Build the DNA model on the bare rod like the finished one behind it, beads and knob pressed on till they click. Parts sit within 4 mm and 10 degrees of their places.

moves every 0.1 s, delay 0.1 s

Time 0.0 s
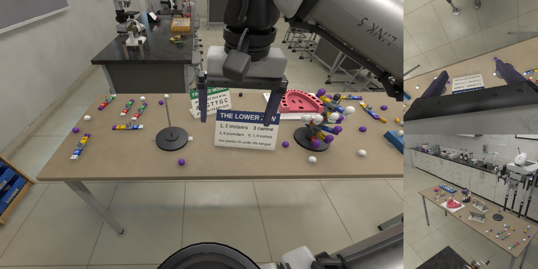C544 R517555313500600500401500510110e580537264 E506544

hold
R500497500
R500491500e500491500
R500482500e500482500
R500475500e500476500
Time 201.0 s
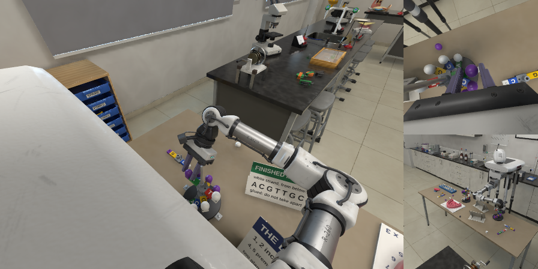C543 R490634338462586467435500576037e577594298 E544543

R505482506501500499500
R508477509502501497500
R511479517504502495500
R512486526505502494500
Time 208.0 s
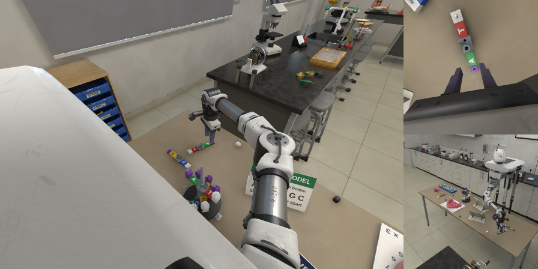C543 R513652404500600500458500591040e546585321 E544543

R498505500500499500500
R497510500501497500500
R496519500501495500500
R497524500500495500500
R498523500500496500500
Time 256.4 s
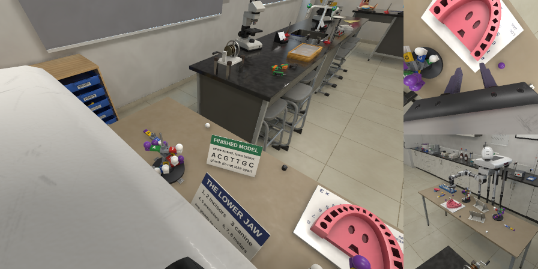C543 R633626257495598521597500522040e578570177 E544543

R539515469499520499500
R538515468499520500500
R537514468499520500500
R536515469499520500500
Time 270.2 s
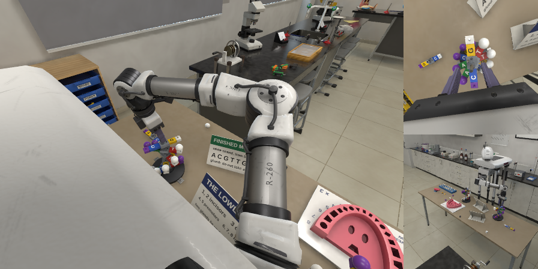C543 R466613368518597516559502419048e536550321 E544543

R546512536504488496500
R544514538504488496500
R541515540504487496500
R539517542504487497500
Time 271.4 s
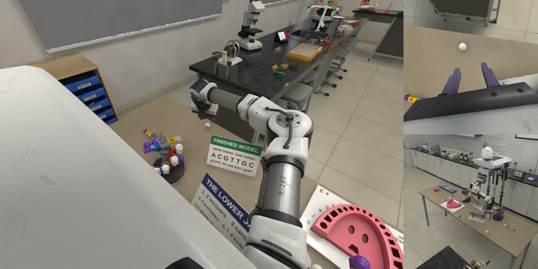C543 R511634420514590541594500467048e548569320 E544543

R497531539504485500500
R493528528504488500500
R492522516503491500500
R495514508502495500500
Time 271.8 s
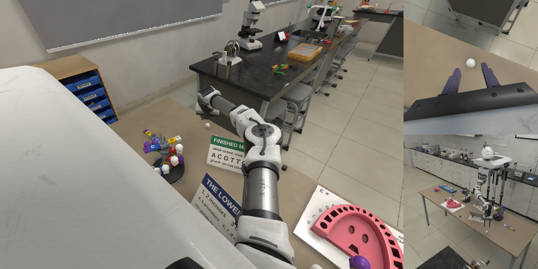C543 R512646436506588548599500488048e538581324 E544543

R497507503
hold
hold
hold
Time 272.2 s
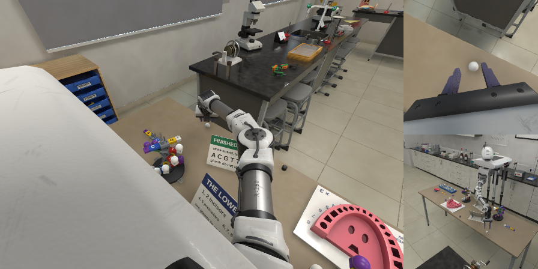C543 R511650439504587549600500492048e535584325 E544543

hold
R501502501
R502506503
R502513506
R503518507
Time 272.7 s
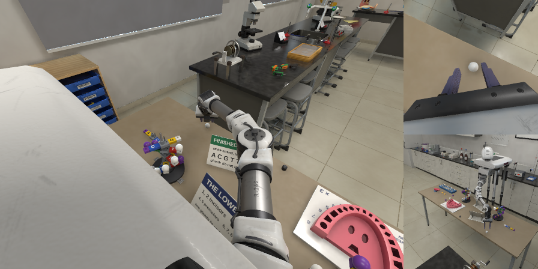C543 R511651439504587550600500492048e534585325 E544543

R502522505501499500500
R502520503
R501516501
R500510501
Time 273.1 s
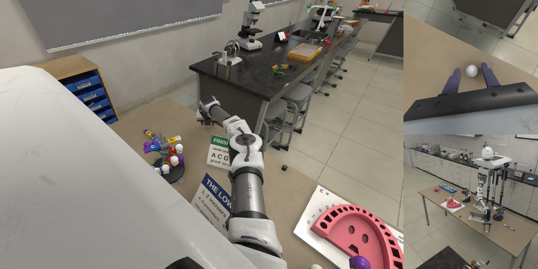C543 R512659441503586550600500493048e530591326 E544543

hold
R500502500
hold
R500500500500500500460
R500500500500500500460
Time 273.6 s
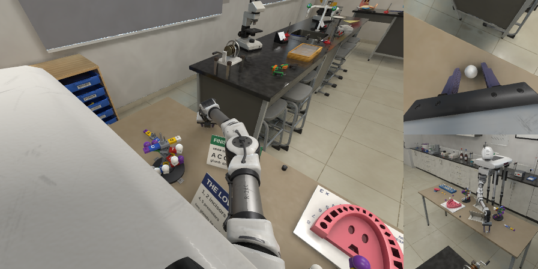C543 R512662441503586550600500493048e528592326 E544543

R500500500500500500460
hold
R500500500500500500460
R500500500500500500472
hold
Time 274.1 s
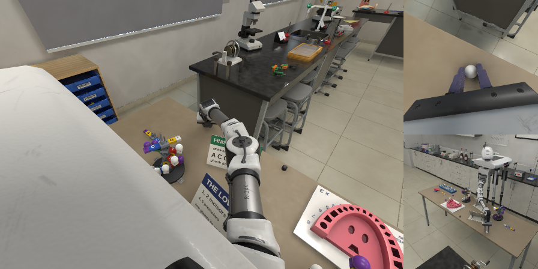C543 R512662441503586550600500493028e528592326 E544543

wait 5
R500495500500500500508
R500490499
R500480498500499500500
R497472494500496500500
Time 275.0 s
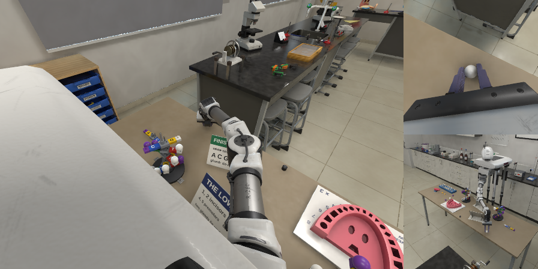C543 R512659441503586550600500493027e529591326 E544543

R492464485500494501500
R488463473500492501500
R485465464500491500508
R482468459499491500500
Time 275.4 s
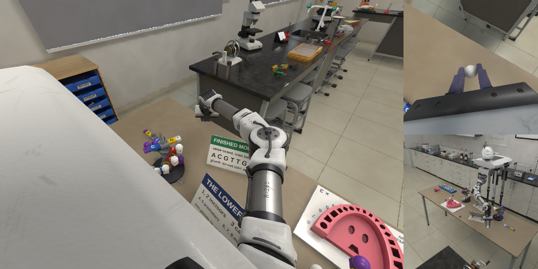C543 R508645433498586551600501502028e542582323 E544543

R481471456499491500500
R480472455499491500500
R480473454500491500500
R480473454500491501500
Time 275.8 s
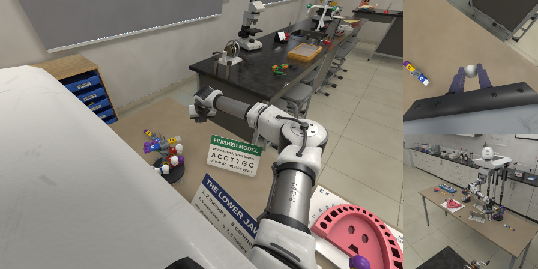C543 R500633416493586550599500514028e556571316 E544543

R480474454499491501500
R480474455499491500500
R480473455500491500500
R480473455500492500500
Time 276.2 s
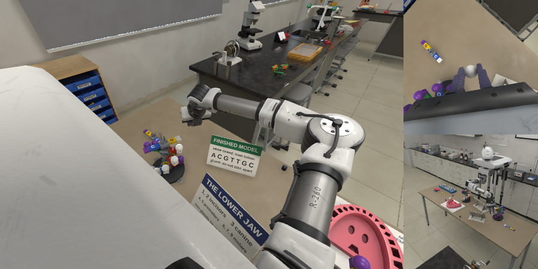C543 R492623397486586549596500527028e565563310 E544543

R480474455499492500500
R481476457499491500500
R484481462500492500500
R486487469500493501500
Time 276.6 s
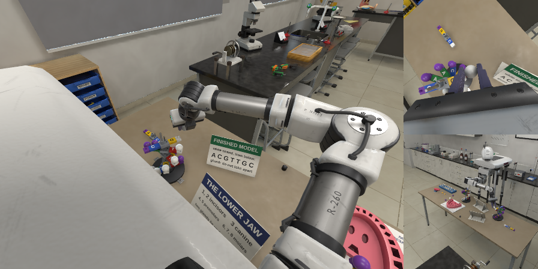C543 R484613379481586547593500538028e569555304 E544543

R490494479499495501500
R494499489499497500500
R497502495500498500500
hold
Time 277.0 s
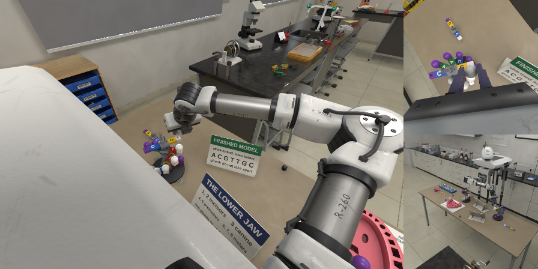C543 R481611371478587545590500543028e571553301 E544543

hold
hold
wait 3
R499501504500500500490
R497503507
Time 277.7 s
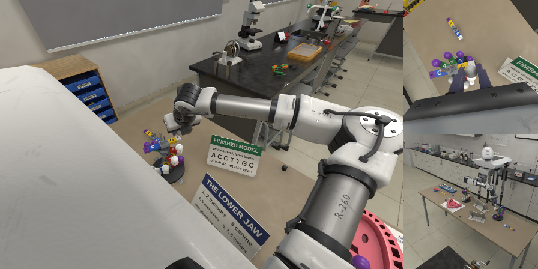C543 R480611371477586545590501544028e571553301 E544543

R495507510
R494511510
R496513507
R498512503
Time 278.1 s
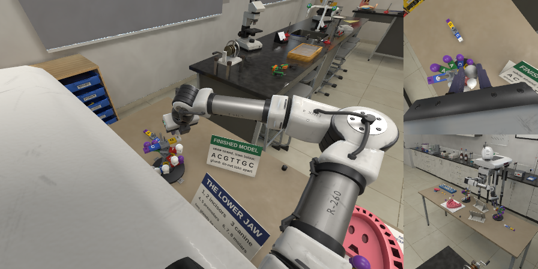C543 R479614375477586545590501544027e569555304 E544543

R499510501
R500509500499500501500
R501509500498500503500
R501507500497500505500
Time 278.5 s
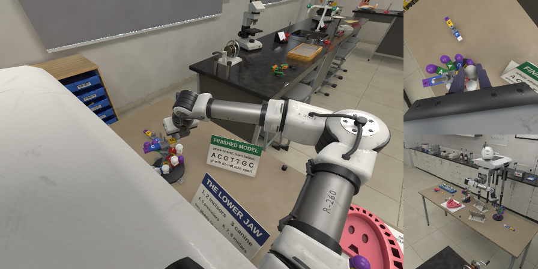C543 R478619375477587544590502544027e569557305 E544543

R502510500498501504500
R502514501499501502500
R502514501
R502516501
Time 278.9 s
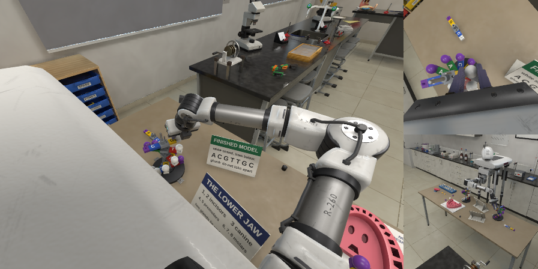C543 R478621376472586543590508544027e571561305 E544543

R502516501
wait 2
R503517501
R503518501
R503520501
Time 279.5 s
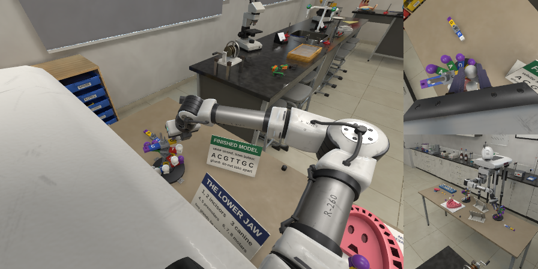C542 R478621376471585544590508544027e571562305 E544543

R503521501497500498500
hold
hold
R503517501
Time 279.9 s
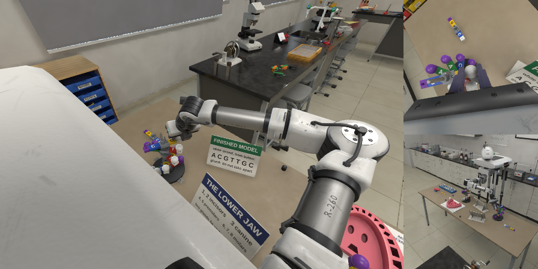C542 R478622376470585544589508544027e571563305 E544543

R503513501
R503507501
R503501501498500497500
R502497501500501496500
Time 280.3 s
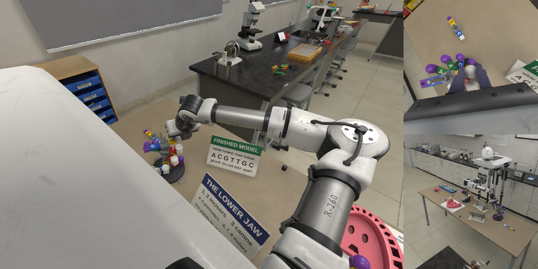C543 R478621375471586543589508544027e571562305 E544543

R502494501501501495500
R502493501502500496500
R501494501502500497500
hold
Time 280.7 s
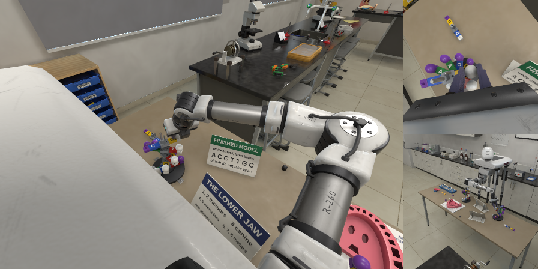C543 R478619375476586544590502544027e569558305 E544543

hold
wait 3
R501502501
R501504501500500500510
R501504501
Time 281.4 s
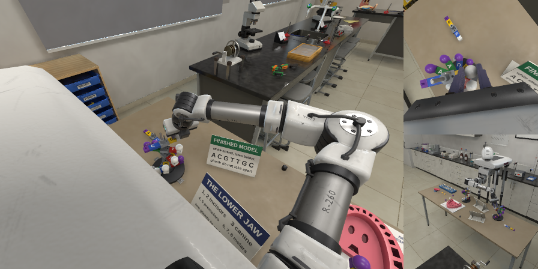C543 R478619375477586545590501544027e569558306 E544543

hold
hold
hold
hold
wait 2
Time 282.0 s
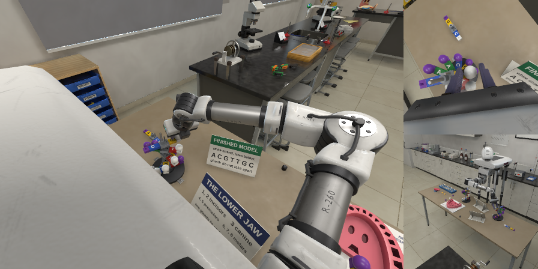C543 R478620375477586545590501544037e569558306 E544543

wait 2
R500496498
R501491496500500500510
R504484494
R508480492
R519482489
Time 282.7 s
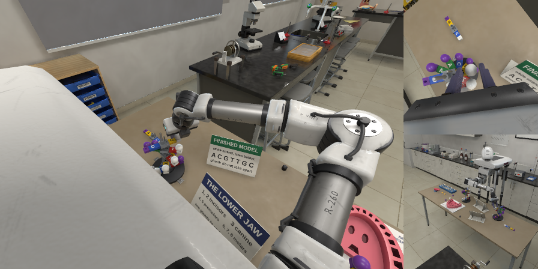C543 R479617374477586545590501544037e569556304 E544543

R530487487
R542492485
R549497482
R553501481
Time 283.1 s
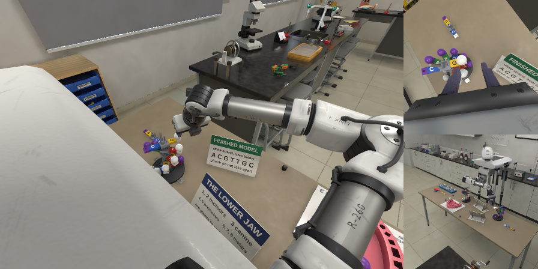C543 R490611369477586545590501544047e578554294 E544543

R554504481e530503452
R553506482e528505450
R553507481e525510450
R553508480
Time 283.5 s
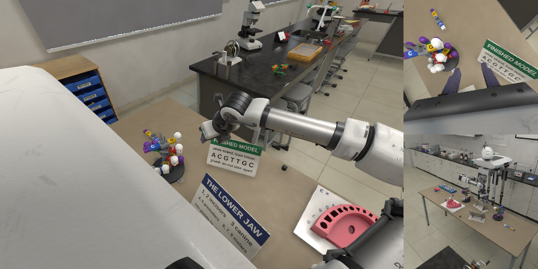C543 R512612360477586545590501544047e592555275 E544543

R553508479
R552509479500501499500
R551509478
R550510477500500500500
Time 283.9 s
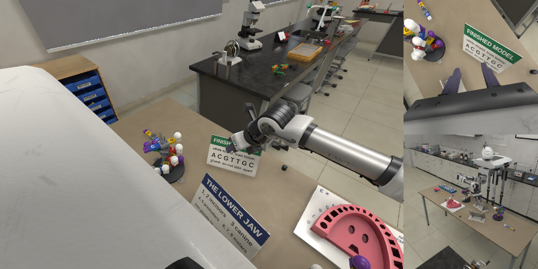C543 R534615351478587545590501543047e600561253 E544543

R550510475
R550510474
R548510472
R547510470
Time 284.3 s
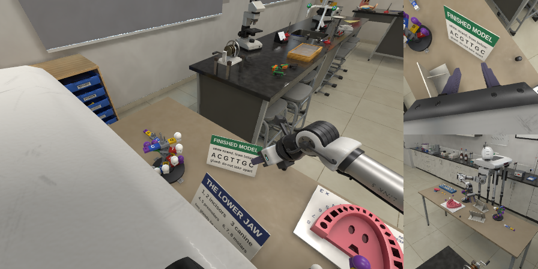C543 R554619341477586545590501543047e602568232 E544543

R547510469
R546510468
R544510466500500499500
R542510464
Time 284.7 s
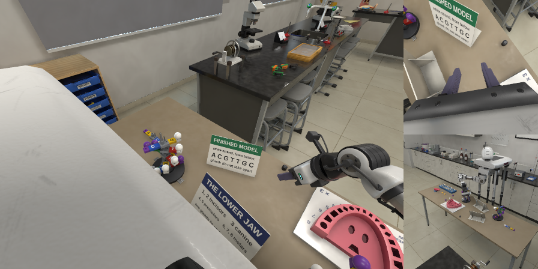C543 R573623328478586545590501543047e599574213 E544543

R541510462
R540510461500500500500
R539510459
R536510458
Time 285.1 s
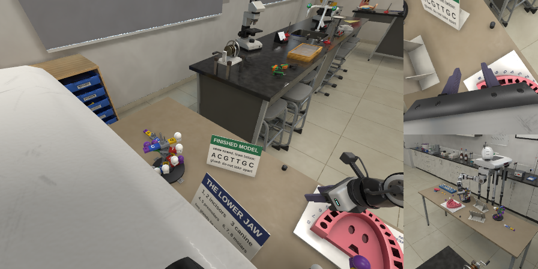C543 R590627312478586545590500543047e593580197 E544543

R535510456
R534510455
R532510454
R530510454
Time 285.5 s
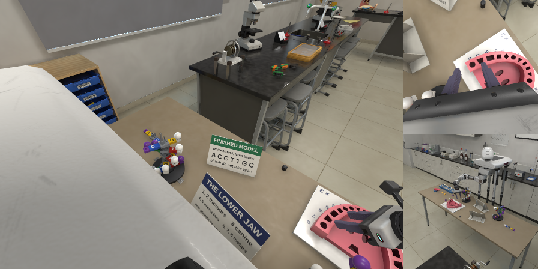C543 R605631293478586545590500543047e585584184 E544543

R529510453
R527510452
R526510450
R525510450
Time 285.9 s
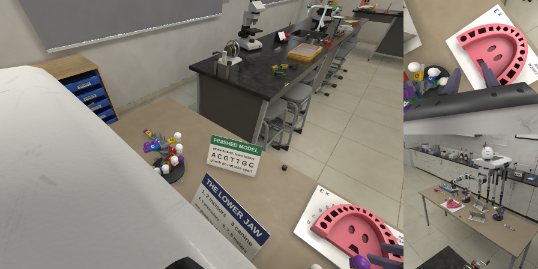C543 R616635274478587545590500543047e577587175 E544543

R524510449500500500500
R523510449
R522510449
R521511449
